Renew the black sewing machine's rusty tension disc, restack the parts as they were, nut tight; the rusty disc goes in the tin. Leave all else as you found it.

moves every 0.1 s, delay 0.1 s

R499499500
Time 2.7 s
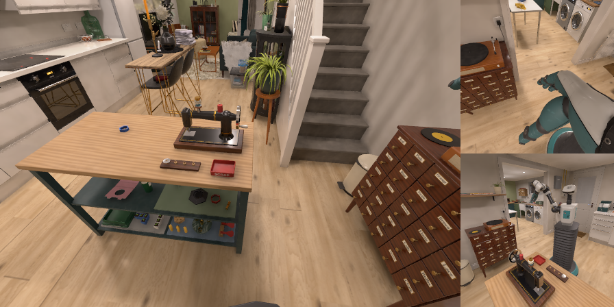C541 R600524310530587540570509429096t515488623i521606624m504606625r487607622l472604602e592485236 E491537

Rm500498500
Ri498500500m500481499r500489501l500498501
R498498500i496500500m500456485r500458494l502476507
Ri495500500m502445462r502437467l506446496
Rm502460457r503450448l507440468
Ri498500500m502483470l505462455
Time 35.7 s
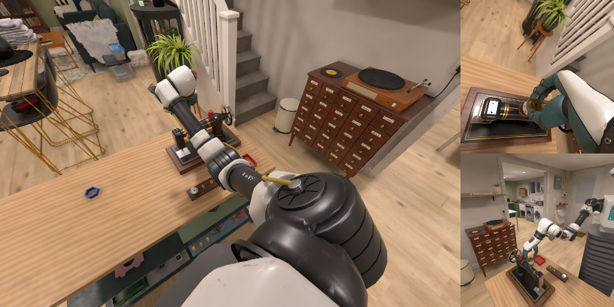C549 R454616410500600500474500596018t516531624i524562625m506565625r490543556l478542551e499603325 E451549

R500498499500479501500
R500497499500478500500t500525490i498490496m500487494
R500497499500478500500t500528488i498489496m500486494
R500497499500478500500t501531486i498487495m500484493
R500497499501478501500
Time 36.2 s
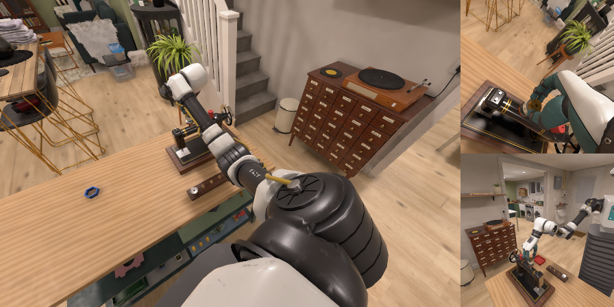C549 R454616410500600499441501581017t516531624i524561624m506564625r490543556l478542551e506602329 E451549

R500497499501478501500
R500497499500478501500
R499497499500478500500
R499497499500478500500
R499497499500478500500
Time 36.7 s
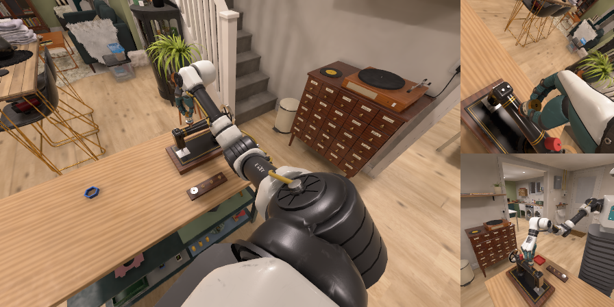C549 R454616409500600500416500554017t516530624i524561624m507564625r490543556l478542551e510599333 E451549

R499497499500483501500
R499497499500491501500
hold
R499497499500500500500
hold
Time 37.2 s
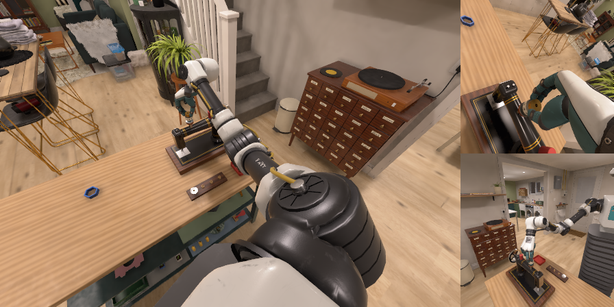C549 R455616409500600500407500536017t516530624i524561624m507564625r490543556l478542551e511595336 E451549

R500498498500500500500
hold
hold
hold
R500498498500500500500
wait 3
Rt500529487i497489496m498485493
Rt500515495i499495498m499492497
Rt500499500i501500500m501500500
Rt501498500i501502500m501502500
Rt500496500i500504500m501504500
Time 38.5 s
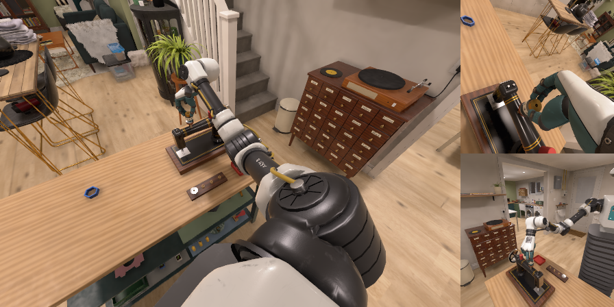C549 R455616409500600500407500536020t516529624i525562625m507566625r490543556l478542551e512595336 E451549

Rt500489500i500512500m500511500r500499502l500499502
Rt499478500i499521501m500519500r500499504l501497503
Rt499483501i499517501m499514500r500497505l501498505
Rt500491500r500499506
Rt500499500
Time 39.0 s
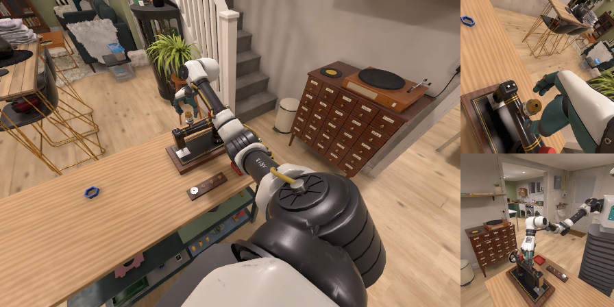C549 R455616409500600500407500536059t515509624i524583626m507584625r490540561l479539555e512595336 E451549

Rr500501503l500500502
Rr500500502
Rr500500502l500500502
R500493499
R499485499500501500500r500500501l501500502
R499479500
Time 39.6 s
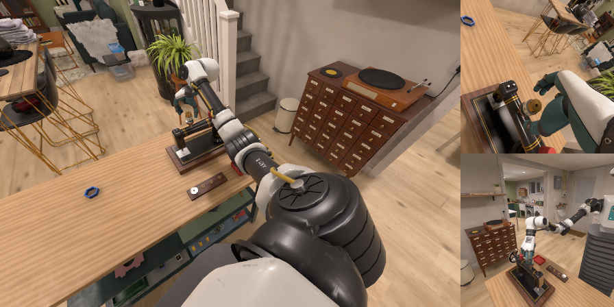C549 R455616409500600500407500536060t515509624i524584626m507584625r490540565l478539559e512595336 E451549

R499480500
R500485500
hold
hold
R500498498
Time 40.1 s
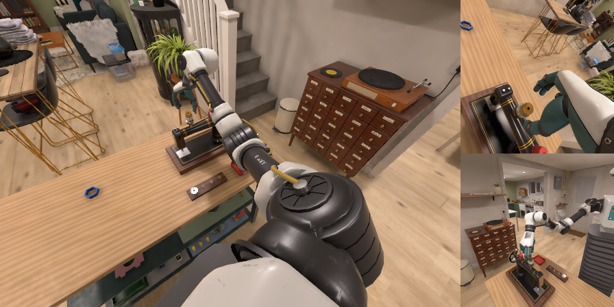C549 R455609410500600500407500536060t515509624i524584626m507584625r490540566l479539560e510591337 E451549

hold
Ri500501500
Rt500497501i499504501m499494498
Rt500491501i496511501m498478488
Rt500484500i493517499m499462467
Rt500483498i493516497m501468460
Rt500488498m501484467
